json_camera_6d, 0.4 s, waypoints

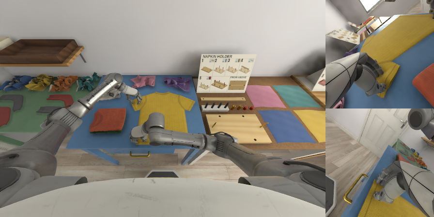R -138 196 663, 0 58 81, -100 1 -1, 25, tips 15 30 134, 25 71 135, 6 72 135, -11 71 131. L -213 -48 840, 0 58 81, -100 1 0, 27, tips 15 -29 133, 25 -72 135, 6 -73 135, -11 -69 131. Base. Head 0 54. Camera 1450, 0 -59 -81
{"right": {"position": [-0.138, 0.196, 0.663], "rotation": [0.011, 0.813, -0.582, -1.000, 0.010, -0.005], "gripper": 0.025, "thumb": [0.015, 0.030, 0.134], "index": [0.025, 0.071, 0.135], "middle": [0.006, 0.072, 0.135], "ring": [-0.011, 0.071, 0.131]}, "left": {"position": [-0.213, -0.048, 0.840], "rotation": [0.007, 0.813, -0.582, -1.000, 0.007, -0.002], "gripper": 0.027, "thumb": [0.015, -0.029, 0.133], "index": [0.025, -0.072, 0.135], "middle": [0.006, -0.073, 0.135], "ring": [-0.011, -0.069, 0.131]}, "base": [0.000, 0.000, 0.000], "head": [0.001, 0.943]}

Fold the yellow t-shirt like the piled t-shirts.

{"right": {"position": [-0.134, 0.198, 0.667], "rotation": [0.009, 0.814, -0.581, -1.000, 0.008, -0.004], "gripper": 0.000, "thumb": [0.019, 0.060, 0.124], "index": [0.023, 0.053, 0.130], "middle": [0.006, 0.061, 0.132], "ring": [-0.011, 0.065, 0.131]}, "left": {"position": [-0.209, -0.047, 0.843], "rotation": [0.001, 0.814, -0.582, -1.000, -0.004, -0.007], "gripper": 0.000, "thumb": [0.019, -0.064, 0.120], "index": [0.023, -0.053, 0.128], "middle": [0.006, -0.063, 0.132], "ring": [-0.011, -0.068, 0.131]}, "base": [0.000, 0.000, 0.000], "head": [0.000, 0.943]}
